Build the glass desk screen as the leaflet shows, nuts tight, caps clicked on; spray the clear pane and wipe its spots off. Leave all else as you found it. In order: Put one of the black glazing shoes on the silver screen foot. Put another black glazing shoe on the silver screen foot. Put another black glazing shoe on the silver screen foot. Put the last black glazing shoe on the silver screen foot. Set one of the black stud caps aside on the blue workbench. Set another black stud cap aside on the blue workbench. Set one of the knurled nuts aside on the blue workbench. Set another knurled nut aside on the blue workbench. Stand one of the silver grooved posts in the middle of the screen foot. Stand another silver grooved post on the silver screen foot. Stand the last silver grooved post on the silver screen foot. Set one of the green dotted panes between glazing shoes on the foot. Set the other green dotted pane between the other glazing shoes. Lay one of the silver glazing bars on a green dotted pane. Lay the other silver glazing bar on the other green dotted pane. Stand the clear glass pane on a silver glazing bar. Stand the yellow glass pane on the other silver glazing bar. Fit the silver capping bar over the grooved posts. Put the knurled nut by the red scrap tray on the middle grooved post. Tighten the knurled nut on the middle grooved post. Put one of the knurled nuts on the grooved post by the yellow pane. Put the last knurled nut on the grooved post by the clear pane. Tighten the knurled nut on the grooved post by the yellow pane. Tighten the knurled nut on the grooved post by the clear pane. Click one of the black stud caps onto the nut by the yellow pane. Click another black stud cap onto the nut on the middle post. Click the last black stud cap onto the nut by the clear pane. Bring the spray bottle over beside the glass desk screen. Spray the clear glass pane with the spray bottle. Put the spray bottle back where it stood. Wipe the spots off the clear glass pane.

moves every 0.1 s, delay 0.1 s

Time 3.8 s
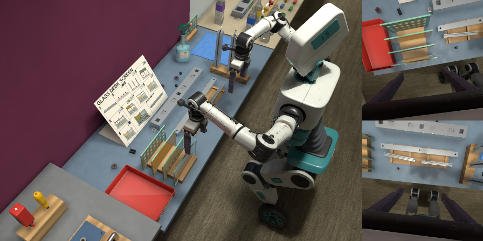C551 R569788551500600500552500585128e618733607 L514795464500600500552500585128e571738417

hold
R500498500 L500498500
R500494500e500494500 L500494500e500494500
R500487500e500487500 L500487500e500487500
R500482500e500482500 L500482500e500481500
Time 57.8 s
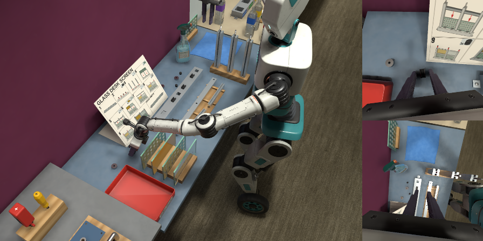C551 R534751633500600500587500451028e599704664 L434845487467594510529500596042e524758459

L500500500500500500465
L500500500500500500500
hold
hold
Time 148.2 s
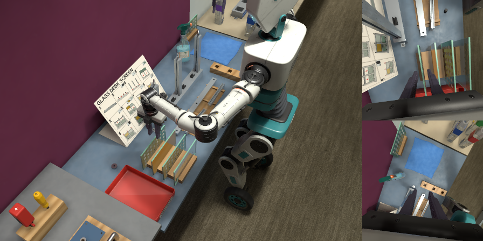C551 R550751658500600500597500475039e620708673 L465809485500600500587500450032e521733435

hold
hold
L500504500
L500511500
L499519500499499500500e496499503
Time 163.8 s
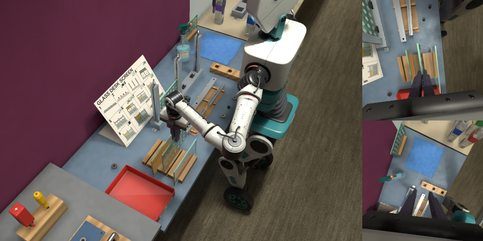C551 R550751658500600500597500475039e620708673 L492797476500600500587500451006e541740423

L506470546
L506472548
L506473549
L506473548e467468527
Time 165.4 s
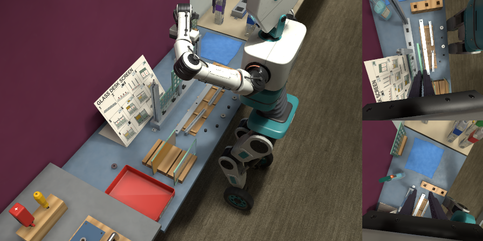C551 R550751658500600500597500475039e620708673 L502749559501600499587499451006e505693488

L506473547e509485548
L506473547e513487548
L506473547e517489550
L506473548e521491551
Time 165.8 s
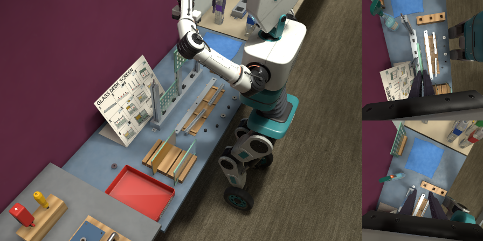C551 R550751658500600500597500475039e620708673 L505738580501600499587499451006e510687510

L506473548e525494554
L505476548e531500556
L505490545e530507553
L504507540e525514544
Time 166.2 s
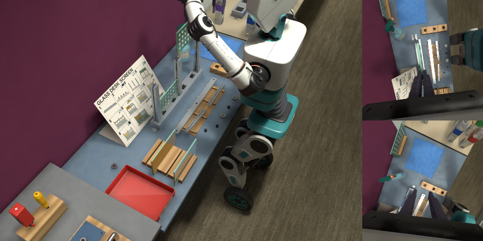C551 R550751658500600500597500475039e620708673 L508728598501600499587499451006e520686529

L501525524e505514518
L499536508e486511495
L498531499e483507488
L499519498e490505493
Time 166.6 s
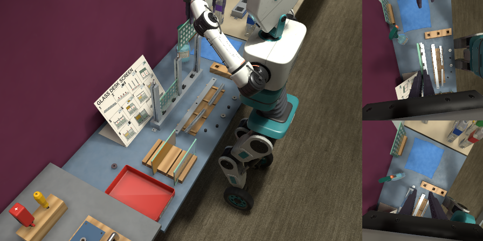C551 R550751658500600500597500475039e620708673 L509738610500600500587500451006e523692539

L500508500e497502497
L500502500
hold
hold
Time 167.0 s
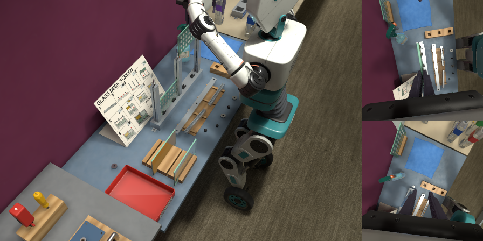C551 R550751658500600500597500475039e620708673 L509743609500600500587500451006e520693537

hold
L500500499
L500502499
L500503500
L500504500
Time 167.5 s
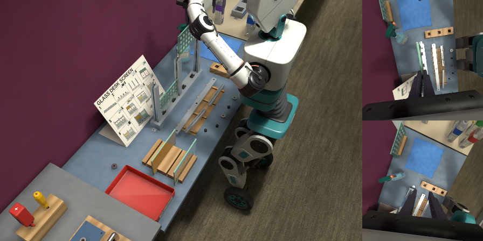C551 R550751658500600500597500475039e620708673 L509744609500600500587500451006e519693537

L500504500
L500504500
L500504499
L500504499
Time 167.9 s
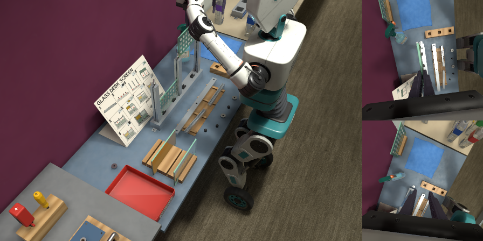C551 R550751658500600500597500475039e620708673 L509746609500600500587500451006e519694537

L500503500
hold
L501500500
hold
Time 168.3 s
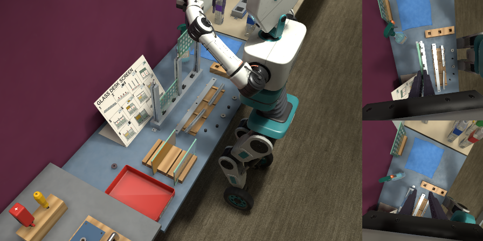C551 R550751658500600500597500475039e620708673 L509748609500600500587500451006e518695536

hold
hold
L500504500
L500512500
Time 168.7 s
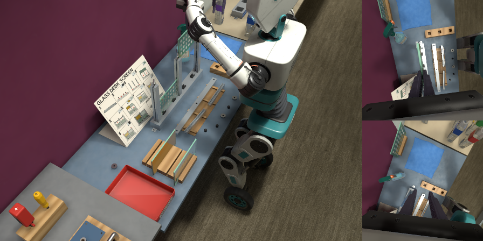C551 R550751658500600500597500475039e620708673 L509749609500600500587500451006e518695536

L500523499
L500531499
L500535500e492511498
L500535500e493511498
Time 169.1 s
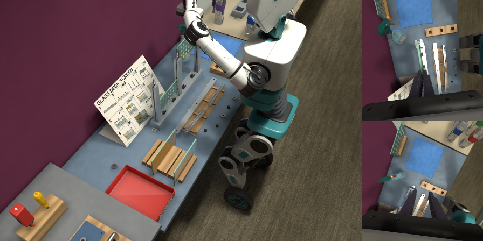C551 R550751658500600500597500475039e620708673 L509762609500600500587500451006e514700535

L500535500e492514499
L500535499e493513500
L500535499
L500535500
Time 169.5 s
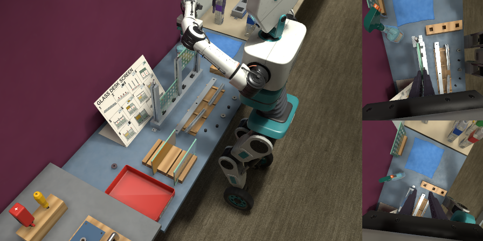C551 R550751658500600500597500475039e620708673 L509776609500600500587500451006e511704534

L500535500
L500535500
L500535500e497515503
L500535500e498515504
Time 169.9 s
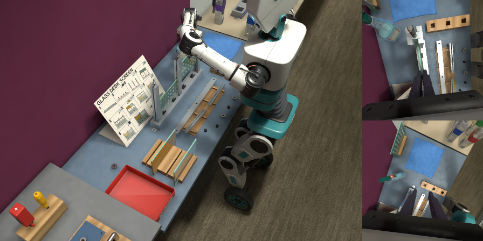C551 R550751658500600500597500475039e620708673 L509794609500600500587500451006e508714535

L500532500e499514505
L500528500
L500519500
L500512499
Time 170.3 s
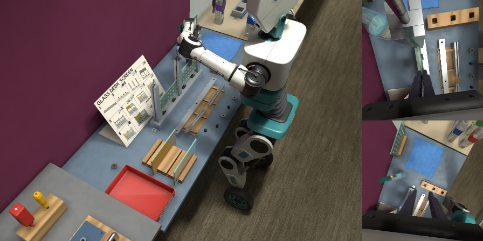C551 R550751658500600500597500475039e620708673 L509807609500600500587500451006e507720537

L500507500
L500506500
L500504500
L500503500
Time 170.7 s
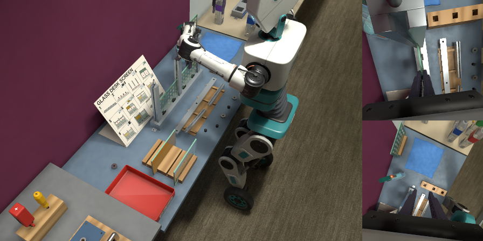C551 R550751658500600500597500475039e620708673 L509810609500600500587500451006e507722537

hold
hold
hold
L500499500
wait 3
L500500500500500500516
hold
hold
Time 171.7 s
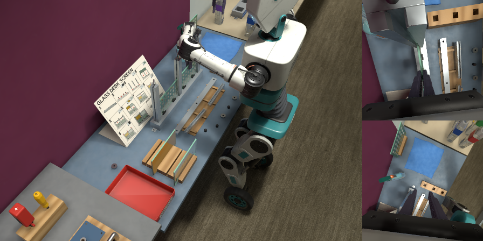C551 R550751658500600500597500475039e620708673 L509810609500600500587500451006e507722537

hold
hold
hold
L500498500
L500494500
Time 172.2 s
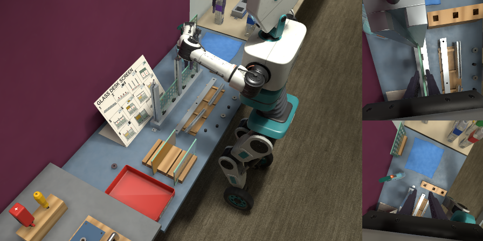C551 R550751658500600500597500475039e620708673 L509810609500600500587500451022e507722537

L500485500
L501472500
L506466497
L518473490e500478490
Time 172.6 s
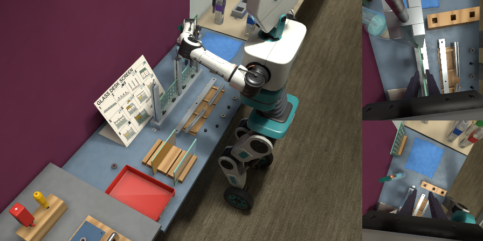C551 R550751658500600500597500475039e620708673 L509804609500600500587500451022e507719536

L530489483500500500518e499480489
L537508480
L539521480
L540526480
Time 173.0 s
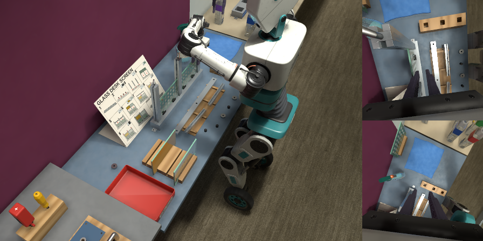C551 R550751658500600500597500475039e620708673 L523800602499600500587501451027e506711531

L540527479e501502503
L540526479e503501506
L539527480e504504509
L536531481e505508512
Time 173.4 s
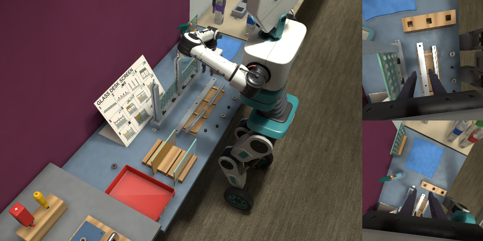C551 R550751658500600500597500475039e620708673 L540811593499600500587501451040e507712534

L530534484
L518537491
L508535496
L502525499
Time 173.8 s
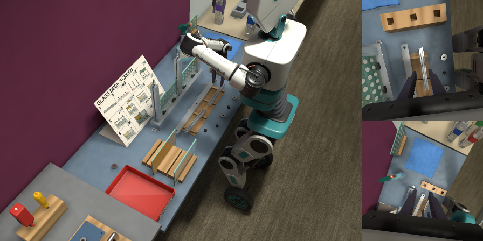C551 R550751658500600500597500475039e620708673 L551827587499600500587500451040e509720540

L501514500
L500506500
hold
hold
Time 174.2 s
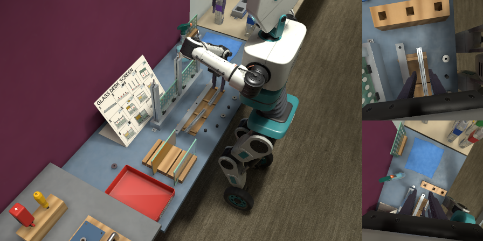C551 R550751658500600500597500475039e620708673 L551832587500600500587500451040e510723541

hold
L500504500
L500510500
L500518500e503511506
L500522500e503512506
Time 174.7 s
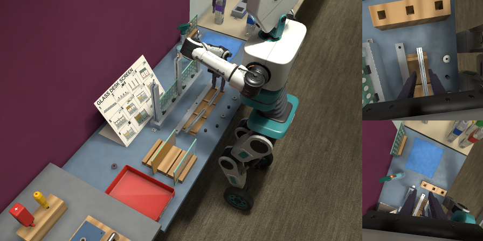C551 R550751658500600500597500475039e620708673 L551835587500600500587500451040e510725542

L500519500e502511504
L500513500e501508502
L500506500
hold
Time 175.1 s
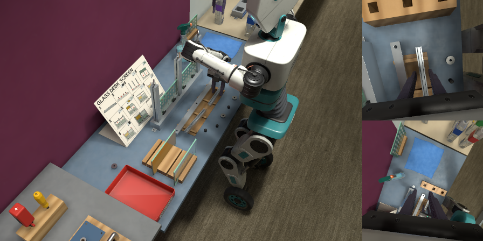C551 R550751658500600500597500475039e620708673 L551842587500600500587500451040e511729543

hold
L500500500500500500460
hold
hold
hold
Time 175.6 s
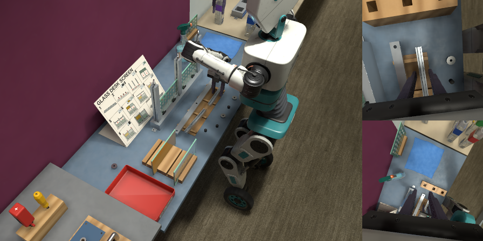C551 R550751658500600500597500475039e620708673 L551843587500600500587500451032e511729543

hold
hold
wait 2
L500493500
L500485501
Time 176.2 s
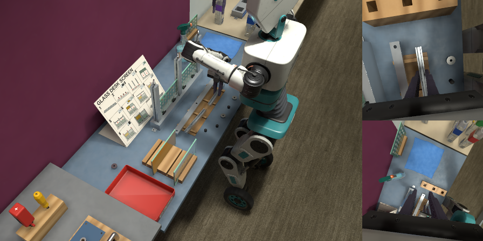C551 R550751658500600500597500475039e620708673 L551842587500600500587500451018e511729543

L497473502
L493463503
L481460509e494476486
L471463515e494481486
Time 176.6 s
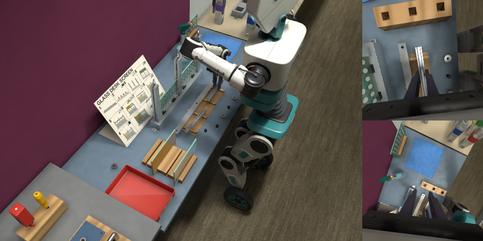C551 R550751658500600500597500475039e620708673 L549829589500600500587500451018e509723540

L464466518e494488487
L462468519e495491489
L461469520e497492492
L462469520e499493495
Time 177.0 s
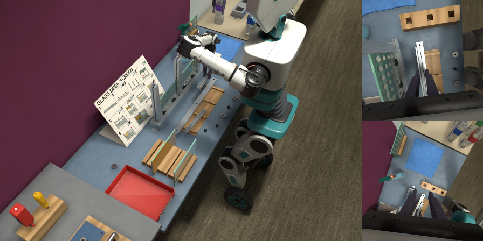C551 R550751658500600500597500475039e620708673 L531813598500600500587500451018e506715533

L464472519e501495499
L469475517
L478482512
L486489507
